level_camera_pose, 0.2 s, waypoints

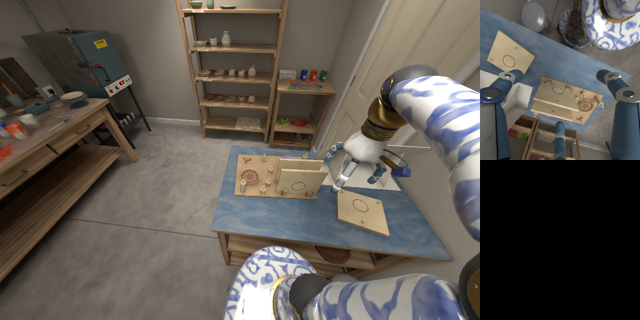R 309 367 299, 1 100 0, -97 1 25, 126, tips 0 -71 147, 61 35 147, -61 35 147. Base. Camera 720, 0 71 70, 100 0 0
R577592325501600500403501525126t500500500i500500500m500500500 B500500500

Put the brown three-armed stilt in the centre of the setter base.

R579592329503600501409502542112t500506502i490494502m510494502
